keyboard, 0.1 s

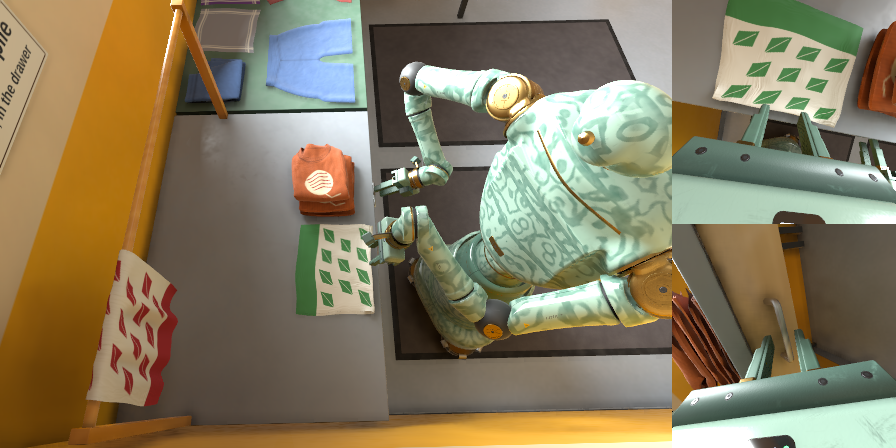R 143 1159 650, -82 57 -1, 57 82 1, 30. L 94 986 357, -37 93 -1, -1 1 100, 40. Base. Camera 1896, -1 91 41, 100 1 0

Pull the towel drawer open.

R> a5 f4 x3
